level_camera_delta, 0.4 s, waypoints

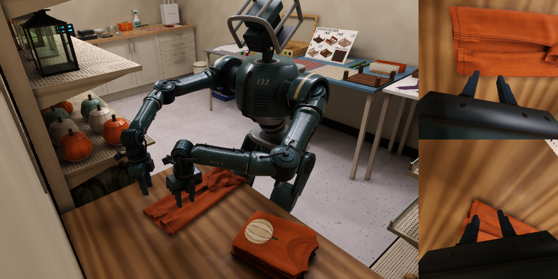R -265 663 844, 10 99 -4, 10 3 99, 39. L -119 667 769, -6 100 8, 84 1 55, 38. Base. Camera 1551, -3 49 87, 100 6 0

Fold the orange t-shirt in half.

R502520467499550491500 L457516466506486506500
